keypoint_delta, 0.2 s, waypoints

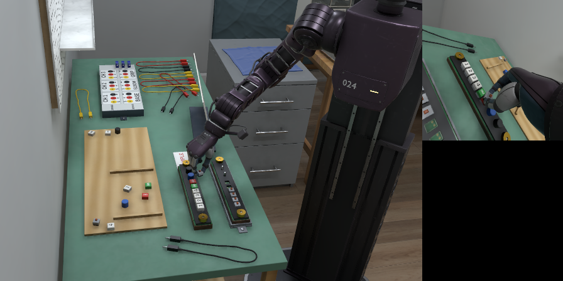R 27 812 1094, 0 100 0, -79 -1 -61, 4, tips 13 28 104, 13 51 105, 6 38 53, -8 36 47, -18 35 43. Base. Camera 896, 4 54 84, 100 -7 0

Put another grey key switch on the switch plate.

R553504502500499492502499507t501511496i502488496r500500500l500500500 B500500500
